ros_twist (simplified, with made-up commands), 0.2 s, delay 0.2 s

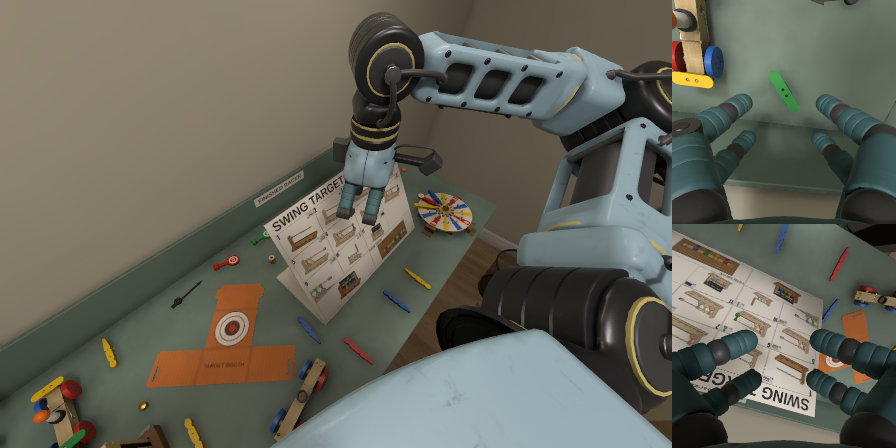R 334 -231 317, 0 0 -100, -64 77 0, 35, tips 19 -26 110, 19 26 110, -19 26 110, -19 -26 110. L 437 529 117, 0 -1 -100, -39 92 -1, 51, tips 19 34 131, 19 -34 131, -19 -34 131, -19 34 131. Base. Head -32 50. Camera 119 -40 618, 54 -34 -77, -53 -85 0

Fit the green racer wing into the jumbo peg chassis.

right_twist: {linear: {x: 0.000, y: 0.000, z: 0.000}, angular: {x: 0.00, y: 0.00, z: 0.00}}
right_gripper: {position: 0.035}
right_thumb: {thumb_x: 0.000, thumb_y: 0.000, thumb_z: 0.000}
right_index: {index_x: 0.000, index_y: 0.000, index_z: 0.000}
right_middle: {middle_x: 0.000, middle_y: 0.000, middle_z: 0.000}
right_ring: {ring_x: 0.000, ring_y: 0.000, ring_z: 0.000}
left_twist: {linear: {x: 0.000, y: 0.001, z: -0.060}, angular: {x: -0.01, y: 0.01, z: 0.69}}
left_gripper: {position: 0.052}
left_thumb: {thumb_x: 0.000, thumb_y: 0.000, thumb_z: 0.000}
left_index: {index_x: 0.000, index_y: 0.000, index_z: 0.000}
left_middle: {middle_x: 0.000, middle_y: 0.000, middle_z: 0.000}
left_ring: {ring_x: 0.000, ring_y: 0.000, ring_z: 0.000}
cmd_vel: {linear: {x: 0.000, y: 0.000}, angular: {z: 0.00}}
head: {pan: 0.00, tilt: 0.00}
